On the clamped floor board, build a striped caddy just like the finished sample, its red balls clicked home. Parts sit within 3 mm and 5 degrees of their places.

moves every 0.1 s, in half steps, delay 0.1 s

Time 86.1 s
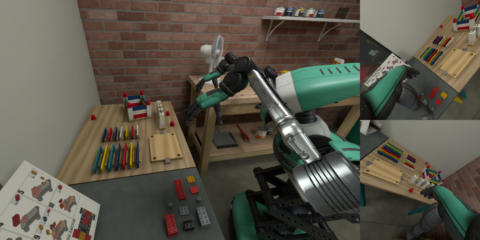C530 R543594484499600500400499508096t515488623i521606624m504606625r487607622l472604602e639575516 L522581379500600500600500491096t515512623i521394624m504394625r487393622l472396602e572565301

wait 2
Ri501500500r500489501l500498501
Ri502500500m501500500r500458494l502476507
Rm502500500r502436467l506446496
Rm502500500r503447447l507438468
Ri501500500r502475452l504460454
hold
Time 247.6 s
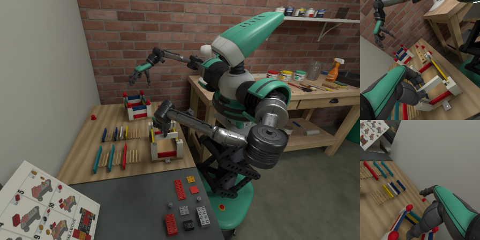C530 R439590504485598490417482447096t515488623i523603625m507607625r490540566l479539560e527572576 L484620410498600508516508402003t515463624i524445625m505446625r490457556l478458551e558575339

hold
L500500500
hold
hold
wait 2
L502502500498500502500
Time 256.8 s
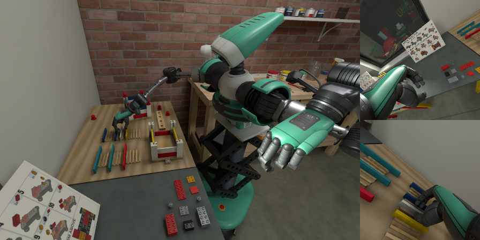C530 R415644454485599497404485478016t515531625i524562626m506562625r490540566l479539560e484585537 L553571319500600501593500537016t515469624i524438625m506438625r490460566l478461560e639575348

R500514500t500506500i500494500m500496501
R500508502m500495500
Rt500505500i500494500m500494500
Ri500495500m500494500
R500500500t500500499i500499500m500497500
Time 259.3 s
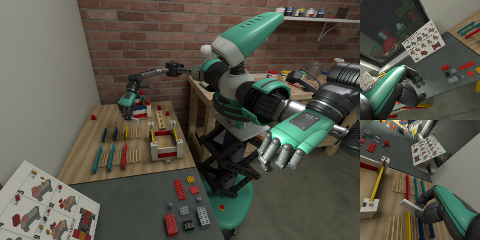C530 R436617449495600493482492402002t515538624i524555626m507556625r490542556l478542551e487577545 L553571319500600501593500537016t515469624i524438625m506438625r490460566l478461560e639575348

R602462509502464498500e521484532
R613470515502468498500e527488536
R619476518501470496500
R614484519501472496500
R599512517503474496500
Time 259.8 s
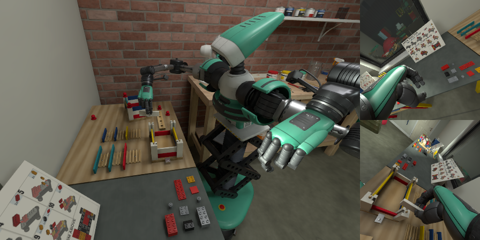C530 R463610452497600493509493401003t515538624i524555626m507556625r490543556l478542551e493574553 L553571319500600501593500537016t515469624i524438625m506438625r490460566l478461560e639575348

R579540512503480496500
R548550505503488496500
R518546503
R504528501
hold
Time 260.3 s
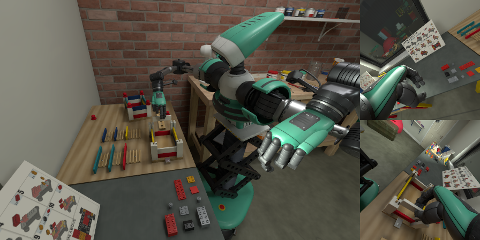C530 R477620455500600495522495402003t515538624i524555626m507556625r490543556l478542551e498576558 L553571319500600501593500537016t515469624i524438625m506438625r490460566l478461560e639575348

hold
hold
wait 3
R502502500498500500500
R502504500498504500500
R502506500498504500500
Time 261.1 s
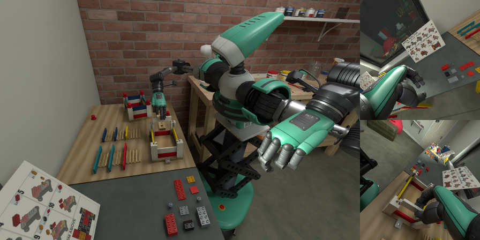C530 R477620454500600494521494402003t515538624i524555626m507556625r490543556l478542551e498576559 L553571319500600501593500537016t515469624i524438625m506438625r490460566l478461560e639575348

R500508500
R500510500
R500510500
R500508500
R500508500
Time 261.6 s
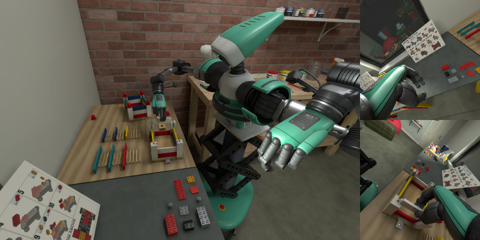C530 R477623454500600493520494402003t515538624i524555626m507556625r490543556l478542551e499577559 L553571319500600501593500537016t515469624i524438625m506438625r490460566l478461560e639575348

R500506500
hold
hold
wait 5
R502524502
R502548502
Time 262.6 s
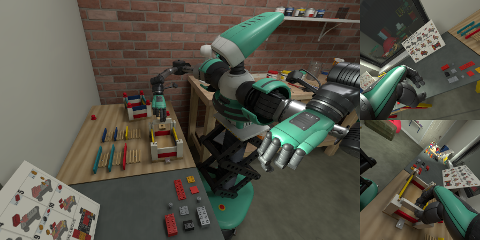C530 R477626454500600493520494402003t515538624i524555626m507556625r490543556l478542551e499578559 L553571319499600501593500537016t515469624i524438625m506438625r490460566l478461560e639575348

R500552502
R500544500e498502500
R502534500
R502522500
R502512500
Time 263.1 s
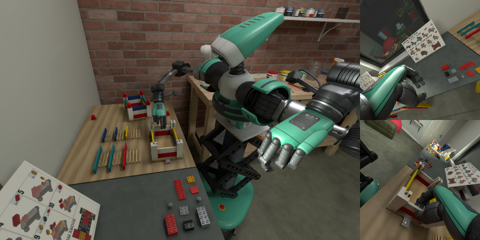C530 R477636454500600493520494402003t515538624i524555626m507556625r490543556l478542551e498579559 L553571319499600501593500537016t515469624i524438625m506438625r490460566l478461560e639575348

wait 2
Rt503513496i498493497m499494497
R500498500t501504499i499498499m500498499
Rt500499500i500501500m500501500
Rt500499500i500501500m500501500
Rt500498500i500502500m500502500
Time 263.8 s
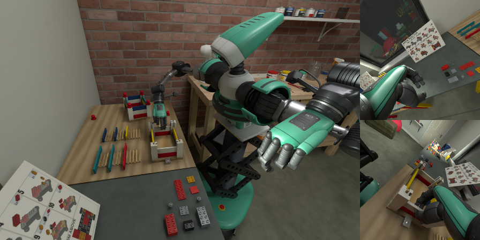C530 R477637454500600493520494402005t515536625i524556626m507557625r490543556l478542551e498580559 L553571319500600501593500537016t515469624i524438625m506438625r490460566l478461560e639575348

R500494500t500498500i500502500m500502500
R500474500t500495500i500506500m500505500r500499501l500499501
R500448500t500496500r500499502
R495422495r500498506l501498505
R487408490500504500500i500501500r500499504l501499504
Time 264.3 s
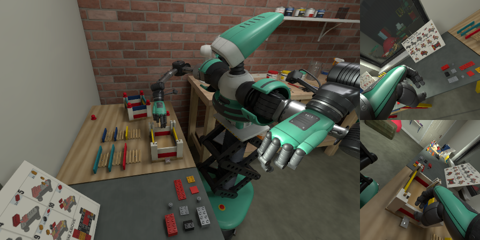C530 R477629454500600493520494402015t515531625i524562626m507562625r490542557l478541552e498578559 L553571319500600501593500537016t515469624i524438625m506438625r490460566l478461560e639575348

R471426477500518500500r500497504
R455458463498536500500r500499505l501499503
R441494449498548502500
R430518441498556502500l500499503e464500458
R427534436496558501500e461502450
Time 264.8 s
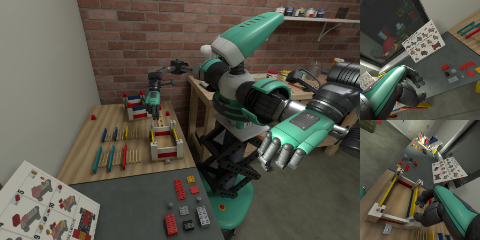C530 R466617445498600493491493401016t515531625i524563626m507563625r490540565l479539558e491576551 L553571320500600500593500537016t515469624i524438625m506438625r490460566l478461560e639575348

R425538436495558503500r500500501
R423540434497560506500
R423540434497560506500
R423540434497560506500
R423542434497560504500
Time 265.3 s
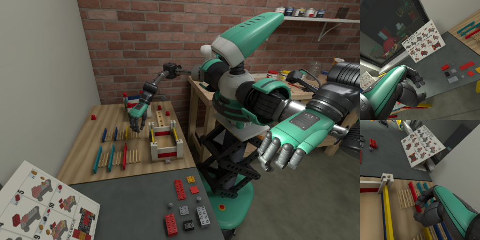C530 R447626429493599493444490417016t515531625i524563626m507563625r490540566l479539559e482579536 L553571319500600500593500537016t515469624i524438625m506438625r490460566l478461560e639575348

R423540434495560503500e476522395
R425540436497558506500e483520388
R428538439499554506500e493522384
R436536444497550506500e503522387
R452524458497540506500
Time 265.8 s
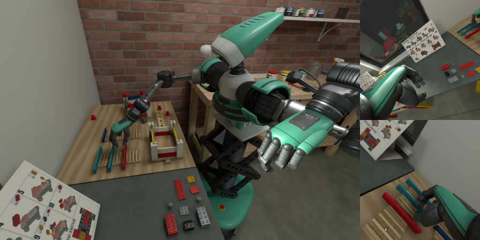C530 R424637409488599495408487463016t515531625i524563626m507563625r490540566l479539559e477586501 L553571319500600500593500537016t515469624i524438625m506438625r490460566l478461560e639575348

R468518473499526504500
R484510487500514502500
R494504497
hold
hold
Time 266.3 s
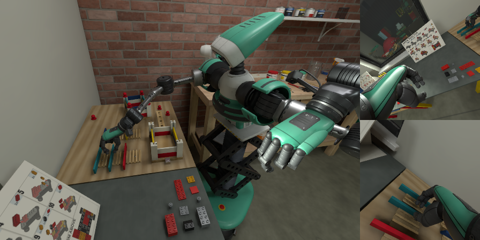C530 R418640404486599496403485479016t515531625i524563626m507563625r490540566l479539559e479587492 L553571319500600501593500537016t515469624i524438625m506438625r490460566l478461560e639575348

hold
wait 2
R500514500
R502526498
R502528498
R500522498500500502500t500504500i500496500m500497500
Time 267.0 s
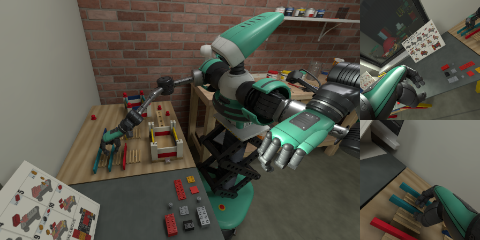C530 R418644404485599497403485479016t515531625i524563626m507563625r490540566l479539559e479589491 L553571319500600501593500537016t515469624i524438625m506438625r490460566l478461560e639575348

R502516500t500506500i500494500m500494500
R502510502i500494500
Rt500505500i500493500m500494500
Rt500505500i500493500m500494500
Rt500504499i499497499m499498499
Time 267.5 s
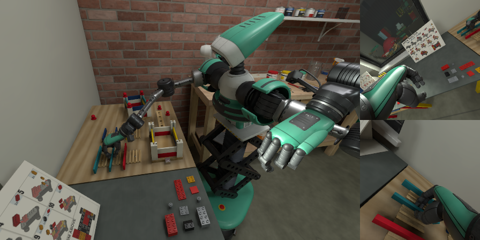C530 R418647404485599497403484479005t515536625i524556626m507557626r490540566l479539559e480591491 L553571319499600501593500537016t515469624i524438625m506438625r490460566l478461560e639575348

Rt501511496i498495497m499496497r500501498l500501499
Rt502518493i497493496m499494496r500500497l501501497
Rt502518493i498492496m499493496
Rt502518493i498490496m499491496r500500497
Rr500500497l500500498
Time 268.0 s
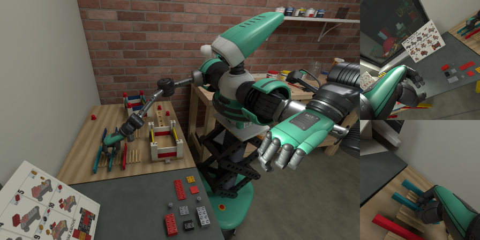C530 R418647404485599497403484479003t515538624i524556626m506556625r491540563l479540556e480591491 L553571319500600501593500537016t515469624i524438625m506438625r490460566l478461560e639575348

R500494500t502517494m500491496l500500498
R502474500r499500497l500500498
R510448502l500501498
R537432510500500498500r500501497l500501498e487466530
R566428520501500496500e485464544
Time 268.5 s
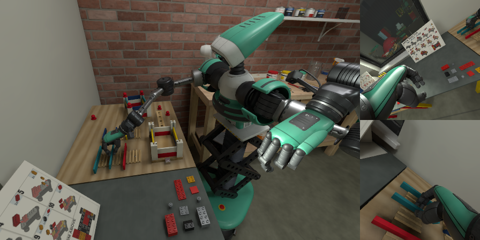C530 R420640404485599496403484479003t515538624i524555626m506556625r490540559l479540553e478586494 L553571319500600501593500537016t515469624i524438625m506438625r490460566l478461560e639575348

R589434526503500494500r500501498l500501498e490472549
R601444530503500494500e495478548
R607448530501500494500e496480540
R609450531501500492500r500501499e497482532
R608452533503500492500e498482524
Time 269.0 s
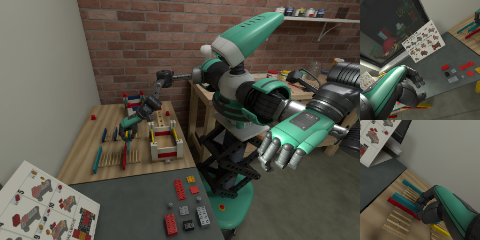C530 R446624412488599497403488479003t515538624i524555625m506556625r490541557l478541551e476580506 L553571319500600501593500537016t515469624i524438625m506438625r490460566l478461560e639575348

R608452535503500494500e499482518
R607454541503498494500r499501499e499484518
R604458546503498494500e500486516
R603468552503500494500e499480518
R603482556503500494500e501454518
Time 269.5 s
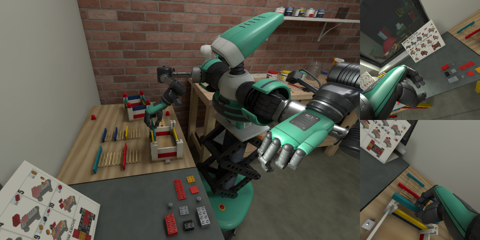C530 R475612424492600498403491478003t515538624i524555625m506556625r490543556l478541551e476576512 L553571319499600501593500537016t515469624i524438625m506438625r490460566l478461560e639575347

R595510551e502442512
R583538539503500496500e502448498
R559546525e502466488
R536538516e500488490
R517522507e499500492
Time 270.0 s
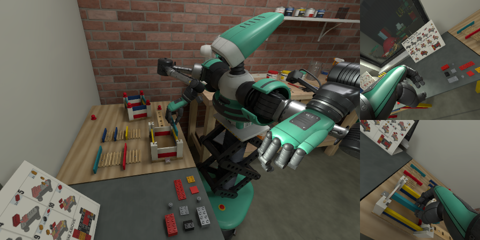C530 R495618435493600499403493478003t515538624i524555625m506556625r489543556l478541551e476565512 L553571319500600501593500537016t515469624i524438625m506438625r490460566l478461560e639575348

R506508503
hold
hold
hold
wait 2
R500502500500502498500
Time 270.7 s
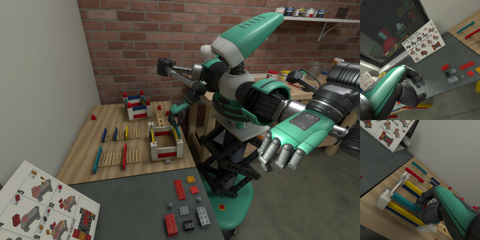C530 R497620435494600499403494478003t515538624i524555625m506556625r489543556l478541551e476565512 L553571319499600501593500537016t515469624i524438625m506438625r490460566l478461560e639575347

R500504498501504496500
R500508498503502494500
R500508498
R500508500500500500500
R500508500
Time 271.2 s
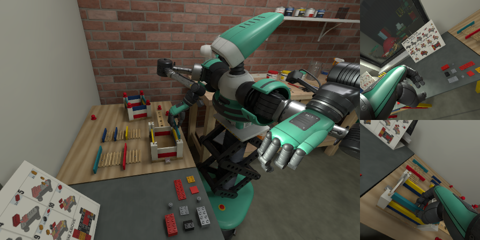C530 R497622435497600500402497479003t515538624i524555625m506556625r489543556l478541551e476567511 L553571319500600501593500537016t515469624i524438625m506438625r490460566l478461560e639575347

R500510500
R500510500
hold
hold
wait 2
R500500500
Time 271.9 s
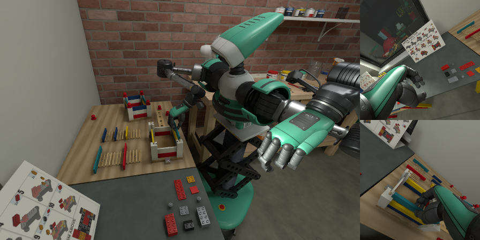C530 R497624435497600500402497479003t515538624i524555625m506556625r489543556l478541551e476568511 L553571319500600501593500537016t515469624i524438625m506438625r490460566l478461560e639575347

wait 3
R500514500502500498500
R500528500504502499500
R500530502
R500522502
R500512500
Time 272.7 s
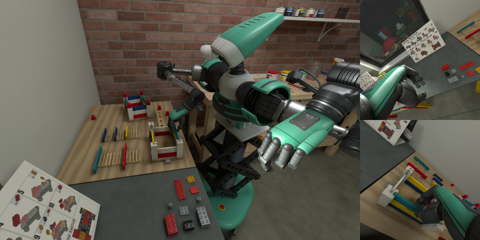C530 R497629435497600502402498480003t515538624i524555625m506556625r489543556l478541551e476570509 L553571319500600501593500537016t515469624i524438625m506438625r490460566l478461560e639575348

hold
R502502500
hold
Rt502513496i499493498m499493497
Rt501504499i500498499m500498499
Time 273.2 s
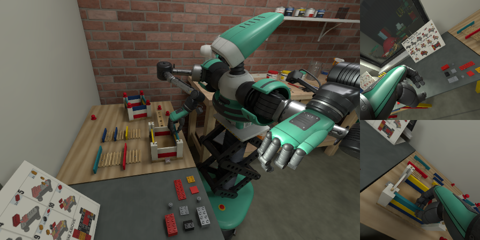C530 R497630435497600502402497480002t515538624i524555625m506556625r489543556l478541551e476571509 L553571319499600501593500537016t515469624i524438625m506438625r490460566l478461560e639575348

R500500500t500499500i500501500m500501500
Rt500499500i500502500
Rt500498500i499502500m500502500
Rt500498500i500502500m500503500
R500496500t500495500i500505500m500505500r500499501l500499501
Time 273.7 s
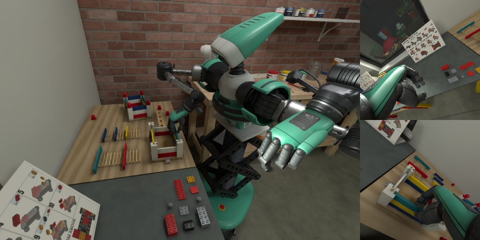C530 R497630435497600502402498480007t514535625i524558626m506558625r489543556l478541551e476571509 L553571319500600501593500537016t515469624i524438625m506438625r490460566l478461560e639575348

R498476500t500496500r501497503l501498503
R490456497r500498506l501498505e503474507
R458462485500500502500r500499504e504474513
R425482474499500504500t501500500r500500503e501488520
R404504467497498506500r500500502l500500502e502500514
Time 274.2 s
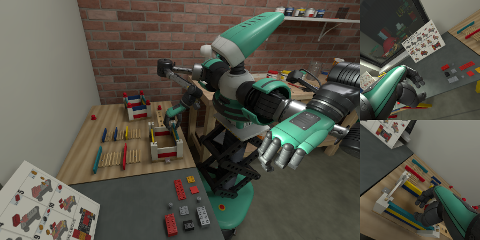C530 R490623432496600502402497480016t514531625i524562626m506562626r490540561l479539556e476567511 L553571319499600501593500537016t515469624i524438625m506438625r490460566l478461560e639575348

R394516464497498508500r500500502e501506506
R392520463497500508500r500500502l500500502e498510500
R394522464497500508500r500500502e497512491
R392520463497498508500r500500502l501500502e498514486
R392520463497498508500r500500502e499512480
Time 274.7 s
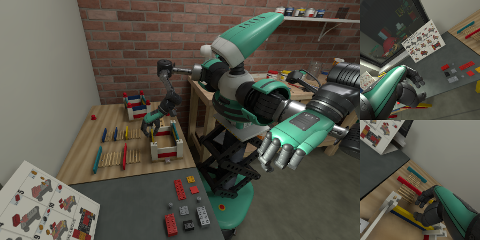C530 R462627422491600500403491479016t515531625i524562626m506562626r490540564l478539558e476569512 L553571319499600500593500537016t515469624i524438625m506438625r490460566l478461560e639575348

R394522464497498508500e498514473
R394522464497500510500e499518467
R395522462495500509500e500520460
R395522462495498507500e501520454
R394522464497498508500e504522446
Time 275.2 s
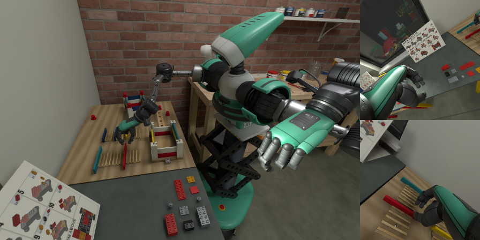C530 R433633412485599498403485479016t515531625i524562626m506562626r490540566l479539559e476572503 L553571319500600500593500537016t515469624i524438625m506438625r490460566l478461560e639575348

R396524464497498508500e507526438
R402522465497500508500e514528433
R416526469e519532428
R435520476e522526437
R456516483497500504500
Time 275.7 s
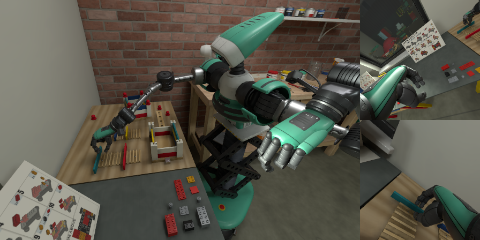C530 R407639402482598496404482478016t515531625i524562626m506562626r490540566l479539559e479579486 L553571319500600500593500537016t515469624i524438625m506438625r490460566l478461560e639575348

R479508491
R494504497
hold
hold
hold
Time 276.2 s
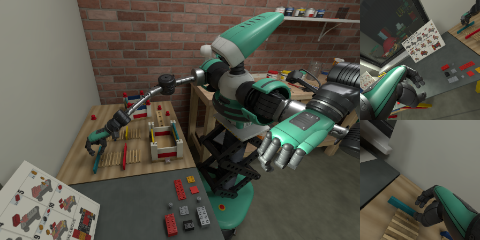C530 R402641401481598495404480479016t515531625i524562626m506562626r490540566l479539559e482582479 L553571319499600500593500537016t515469624i524438625m506438625r490460566l478461560e639575348

hold
hold
R500512500
R500524498
R500528498
R500522500500500502500t500504500i500496500m500497500
